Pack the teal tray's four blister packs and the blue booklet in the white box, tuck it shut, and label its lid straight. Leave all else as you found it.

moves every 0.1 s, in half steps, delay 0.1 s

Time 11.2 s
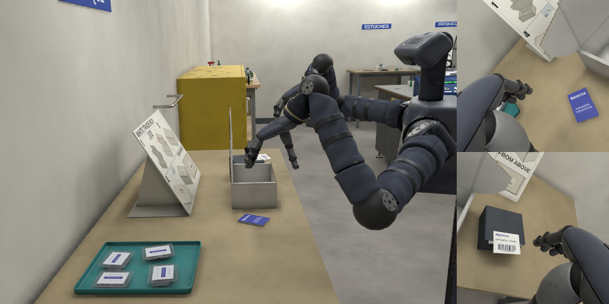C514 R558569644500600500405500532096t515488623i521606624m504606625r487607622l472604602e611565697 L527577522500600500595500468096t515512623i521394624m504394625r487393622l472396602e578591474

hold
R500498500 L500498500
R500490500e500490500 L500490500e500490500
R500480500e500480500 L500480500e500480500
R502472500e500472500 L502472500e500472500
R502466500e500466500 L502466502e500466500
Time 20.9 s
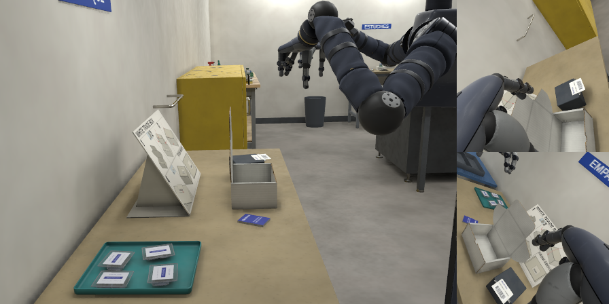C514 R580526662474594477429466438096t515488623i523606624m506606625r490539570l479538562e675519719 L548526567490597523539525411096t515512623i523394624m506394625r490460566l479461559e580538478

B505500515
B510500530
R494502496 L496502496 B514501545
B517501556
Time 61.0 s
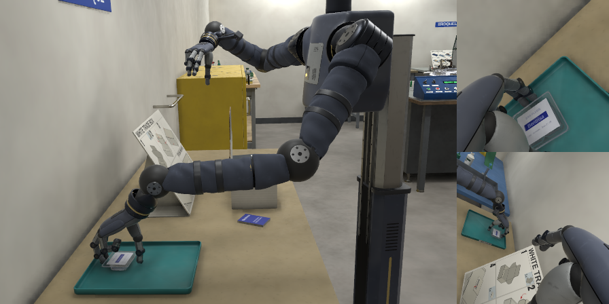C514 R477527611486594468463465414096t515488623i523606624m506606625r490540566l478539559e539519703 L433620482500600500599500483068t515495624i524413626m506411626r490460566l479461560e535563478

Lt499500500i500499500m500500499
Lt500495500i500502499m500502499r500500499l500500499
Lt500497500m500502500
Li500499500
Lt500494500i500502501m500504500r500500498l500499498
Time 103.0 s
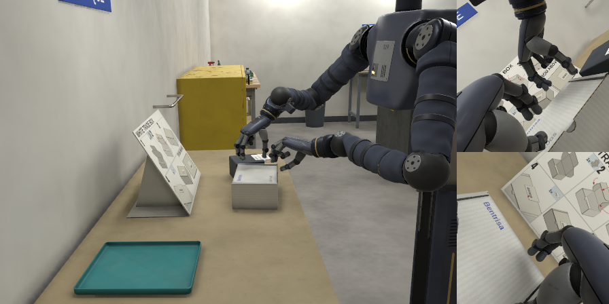C514 R522593611487599497407487466062t515504624i524582626m507581625r490541566l479539560e593556690 L536593578446579529556560442021t515471624i524435625m506435625r490460566l478461559e600565473

R560500575490506535500t500512500i500488500m500488500 L459486476483544483500t500498500i500501500m500501500r500501500l501500500
R553502570492506532500t500511500i500495500m500495500e599438567 L461486478485540483500t501492498i499505499m500504499r500500499l500500499
R549504568491506530500t500510500i500494500m500495500e579428554 L465488482485538485500t500504501i500499500m500499501r500500501l500500501
R543508564491506528500t500510500e566432541 L465488484485536487500t499506502i500497501m500498502
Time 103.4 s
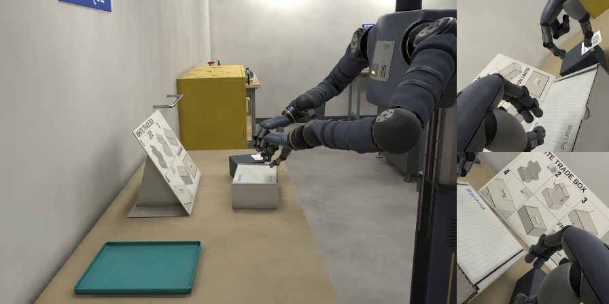C514 R533593627462592491412461473038t515518625i524571626m506571625r490541566l479539560e615542706 L529590574465588533540545420008t516463622i523440624m506439624r490460565l479461558e579539465

R539510562491506526500t501505499i500494499m500495499r500500499l500500499e563446527 L467490486485534485500i501496501
R533518562491506528500t500502500i500499500m500499500r500499500l501500500e563466515 L465490486485534485500m500498501
R527528567491506530500t500505499i500497499m500498499e564486505 L463490482485534487500
R521534571491506530500t500501500i500501500m500501500l500500501e560500495 L463490482485534487500
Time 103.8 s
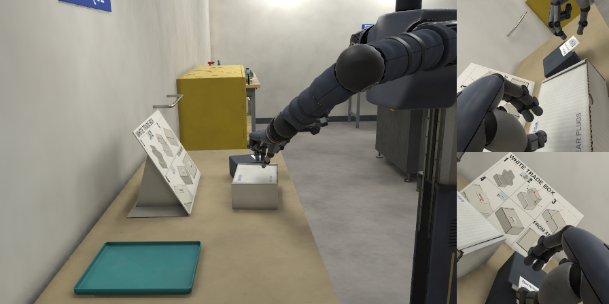C514 R540596640443581487422441480028t515524624i524567625m506567625r490540566l479539559e628534710 L522588571483594530521534408019t515470625i524436625m506436626r490460566l479461559e561505475

R518542577492506532500t500501500e544510490 L461488482483538485500e451386616
R516548579490508537500e531526484 L459486482481542483500e463430608
R511536554491504524500e517526487 L471492487485530487500e479472569
R505514518496500510500 L490498494492512494500e491494528
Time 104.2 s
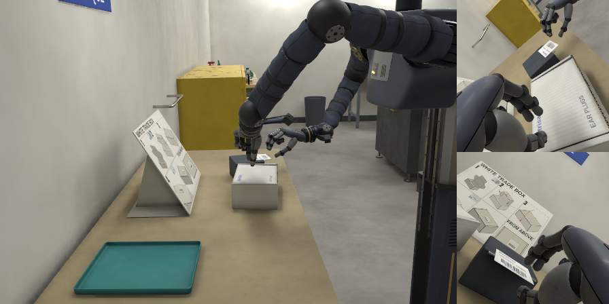C514 R542604655426565484436424487028t515525624i524568625m506568625r490540566l479539560e635537707 L515586567500598522498522402019t515470625i524436625m506436626r490460566l479461559e553489495

Le498498506
L504500496
hold
hold
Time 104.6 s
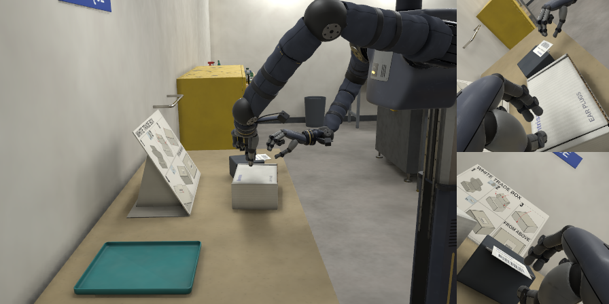C514 R542603655425564485437423487028t515525624i524568625m506568625r490540566l479539560e636538707 L515586566500598521498521402019t515470625i524436625m506436626r490460566l479461559e553489496

hold
R500502502 L500500502
L502500500
L502500500
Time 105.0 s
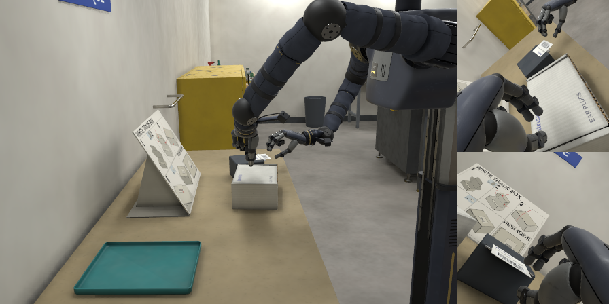C514 R542604656425564485437423487028t515525624i524568625m506568625r490540566l479539560e636538707 L515586567500598520498520402019t515470625i524436625m506436626r490460566l479461559e553489496

hold
hold
R480502501500498500500t500504500i500496500m500496500
R460504500500496500500
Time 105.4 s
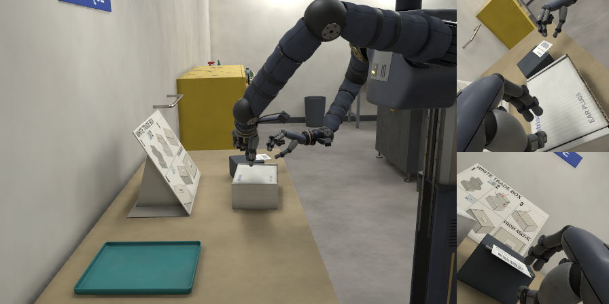C514 R541604656425564484437423487026t515526624i524567625m506567625r490540566l479539560e635539707 L515586567500598520498520402019t515470625i524436625m506436626r490460566l479461559e553489496

R454506496t500504500i500496500m500496500
R460506494t500504500i500496500m500496500
R476502495i500496500m500496500
Rt500503500i500495500m500496500
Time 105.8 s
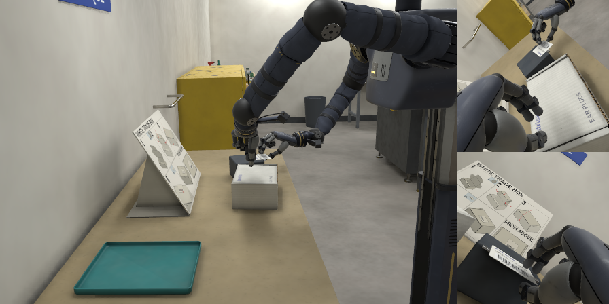C514 R532605655425564483437423486015t515531624i524561625m506562625r490540566l479539560e632544705 L515586567500598520498520402019t515470625i524436625m506436626r490460566l479461559e553489496

Rt500504500i500495500m500496500
R502496500i500495500m500496500
Rt500504500i500495500m500496500
R500498500t500504500i500495500m500495500
